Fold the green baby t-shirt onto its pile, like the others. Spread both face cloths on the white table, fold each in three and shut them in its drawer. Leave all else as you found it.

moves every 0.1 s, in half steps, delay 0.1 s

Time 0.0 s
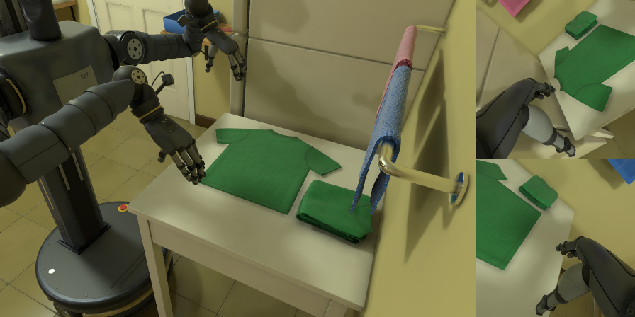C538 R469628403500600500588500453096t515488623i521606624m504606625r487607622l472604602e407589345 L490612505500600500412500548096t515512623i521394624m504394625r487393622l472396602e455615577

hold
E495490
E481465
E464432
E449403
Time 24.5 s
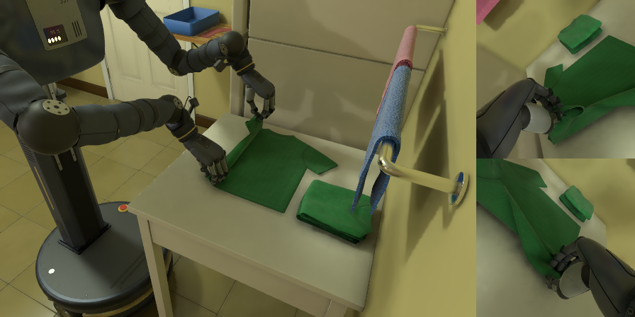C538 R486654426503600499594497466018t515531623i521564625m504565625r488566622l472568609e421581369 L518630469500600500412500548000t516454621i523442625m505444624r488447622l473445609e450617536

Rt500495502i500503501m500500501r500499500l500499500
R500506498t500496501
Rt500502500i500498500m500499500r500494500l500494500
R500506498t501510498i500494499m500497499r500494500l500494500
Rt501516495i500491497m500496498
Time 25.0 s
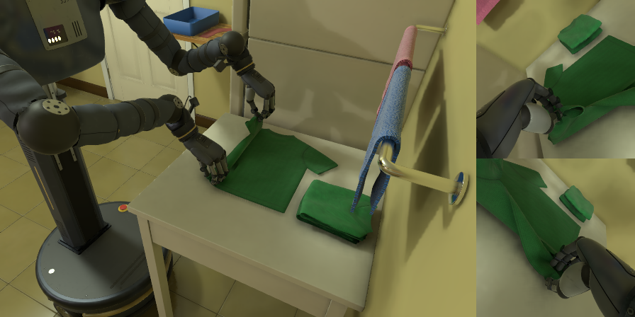C538 R486653426503600499594497466021t515530624i521565626m504566626r488563622l472565609e421581369 L518630469500600500412500548000t516454621i523442625m505444624r488447622l473445609e450617536

R502504498m500496499
Rt501511496i500494498m500496499r500498500l500498500
R500502500
R500504500
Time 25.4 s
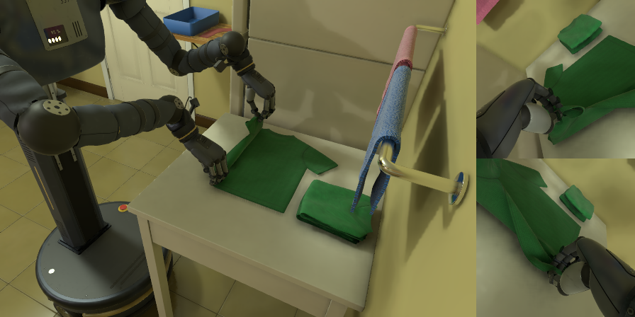C538 R486654426502600499594497466003t516542621i521559624m504561624r488559622l472561609e421581369 L519630469500600500412500548000t516454621i523442625m505444624r488447622l473445609e450617536

Ri500496499
Rt500505499r500499500l500499500
R500506500t500504499i500497499
Rt501506498i500496499m500498500
R500504500t501507497i500495499m500497500r500499500
hold
Rt501508497l500499500
R500506500r500499500
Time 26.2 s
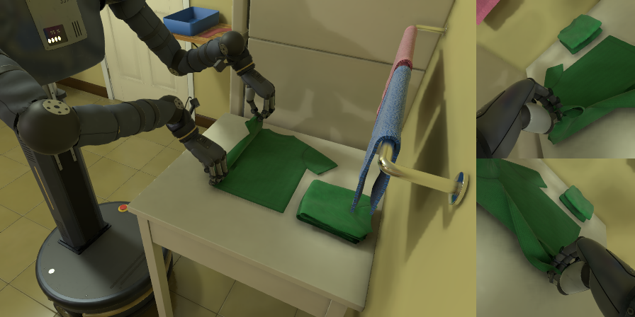C538 R487654426503600499594497466002t516542622i521558624m504559624r488557622l472559609e421581369 L518630469500600500412500548000t516454621i523442625m505444624r488447622l473445609e450617536

Ri499495498
R502504500
hold
Rt501509497
R500506498
hold
Ri500494499m501498500l500499500
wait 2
Rt501510496i500493498m500497499r500499500
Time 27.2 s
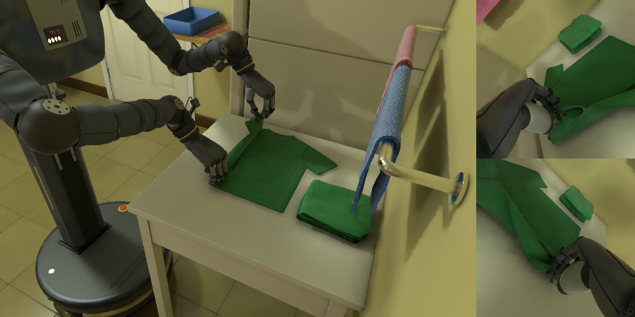C538 R487654426503600499594497466001t516541622i521557625m504558624r488555622l473557609e421581369 L518630469500600500412500548000t516454621i523442625m505444624r488447622l473445609e450617536

R500506500l501499500
hold
Rr500499500
hold
R500504500
R500500498t501511496 L502500498
R502496498500500502500 L504500497
R502492498 L506502499
R502488498502500502500 L506502499
